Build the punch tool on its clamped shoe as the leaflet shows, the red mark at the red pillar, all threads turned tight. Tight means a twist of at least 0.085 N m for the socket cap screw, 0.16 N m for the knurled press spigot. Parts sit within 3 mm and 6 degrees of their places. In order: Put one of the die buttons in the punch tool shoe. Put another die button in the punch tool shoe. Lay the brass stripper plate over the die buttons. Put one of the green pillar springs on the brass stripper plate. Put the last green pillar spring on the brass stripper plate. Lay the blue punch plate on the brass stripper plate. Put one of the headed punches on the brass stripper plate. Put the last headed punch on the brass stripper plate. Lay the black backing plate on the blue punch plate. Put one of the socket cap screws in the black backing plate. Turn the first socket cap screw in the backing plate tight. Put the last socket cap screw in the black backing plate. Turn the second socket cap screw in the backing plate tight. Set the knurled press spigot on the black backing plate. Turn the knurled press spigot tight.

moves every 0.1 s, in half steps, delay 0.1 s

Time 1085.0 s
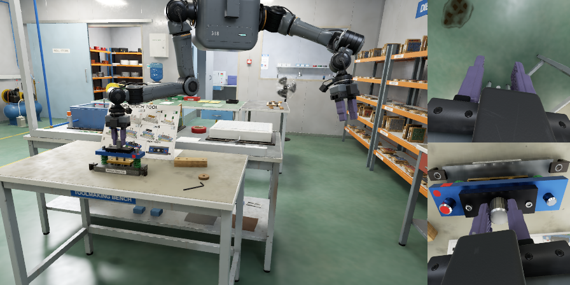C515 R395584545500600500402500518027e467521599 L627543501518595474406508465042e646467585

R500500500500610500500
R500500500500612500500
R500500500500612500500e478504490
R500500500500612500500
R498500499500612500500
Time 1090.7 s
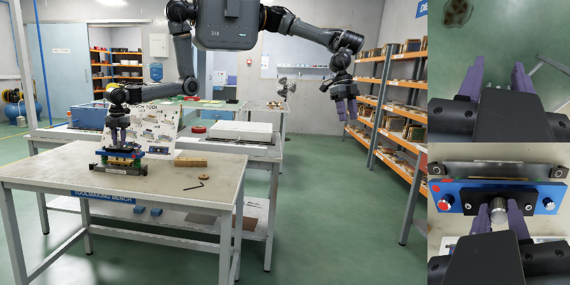C515 R395584545500600500400500500027e467521599 L627543501518595474406508465042e646467585

hold
R500500500500530500500
R500500500500562500500
R500500500500584500500
R500500500500598500500
R500500500500604500500
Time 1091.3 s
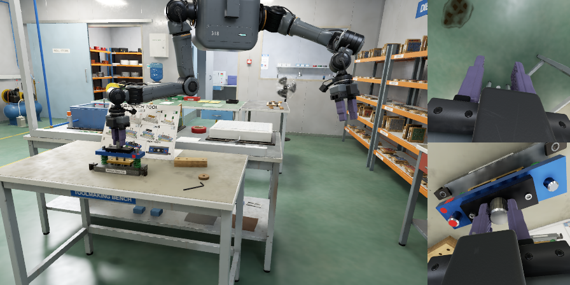C515 R395585545500600500418500558027e466521599 L627543501518595474406508465042e646467585

R500500500500606500500
R500500500500606500500
R500500500500606500500
R500500500500606500500
R500500500500606500500
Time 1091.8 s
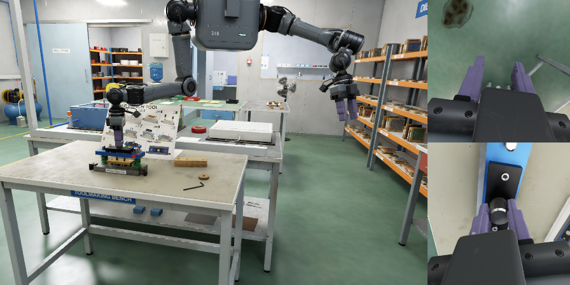C515 R395585545500600500497500600027e464521598 L627543501518595474406508465042e646467585

R500500500500606500500
R500500500500606500500
R500500500500604500500
R500500500500604500500
R501500498500606500500e487502488
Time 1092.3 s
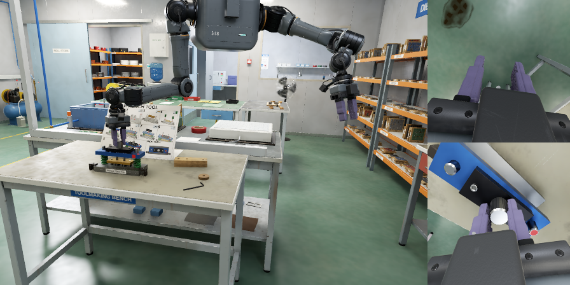C515 R395585545500600500584500555027e460522595 L627543501518595474406508465042e646467585

R500500500500606500500e497500495
R500500500500606500500e501500498
R500500500500606500500e500500500
R500500500500608500500e498500499
R500500500500608500500e500500500
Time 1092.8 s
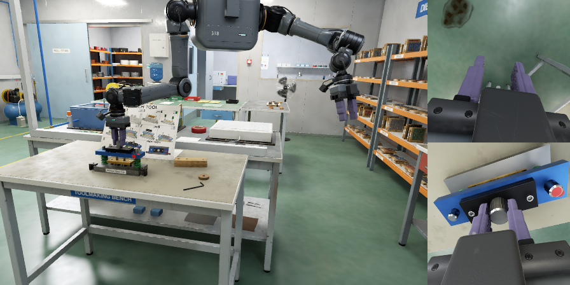C515 R395585545500600500591500458028e458522594 L627543501518595474406508465042e646467585

R500500500500610500500e502500501
R500502500500608500500e501500498
R500502500500594500500
R500500500500574500500e493500494
R500500500500546500500
